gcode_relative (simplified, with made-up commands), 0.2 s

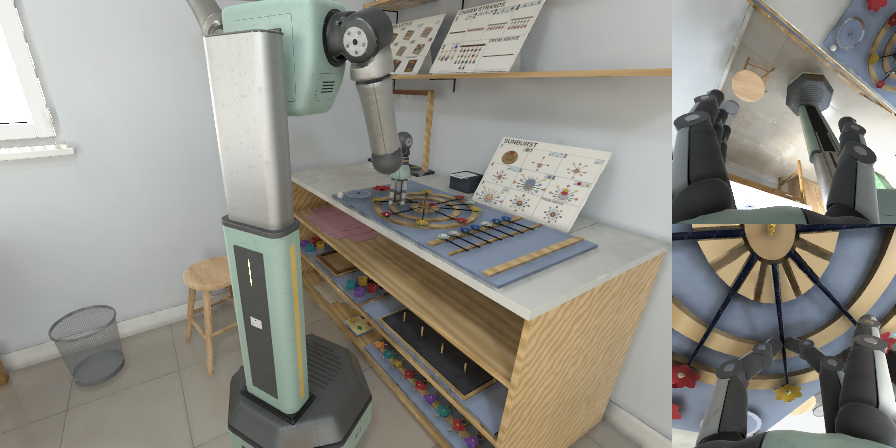R 500 -175 845, -12 -3 -99, -95 -28 12, 0, tips 0 -11 145, 23 87 141, 0 7 146, -23 78 145. L 411 331 1315, 0 0 -100, 0 -100 0, 126, tips 0 76 145, 23 -74 147, 0 -74 147, -23 -74 147. Base. Camera -792 -690 1308, 78 50 -38, 53 -85 -2

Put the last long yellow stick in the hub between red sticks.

T1 G91 G1 X-0.8 Y0.1 Z-7.4 A0.0 B0.0 C0.0 S0.0
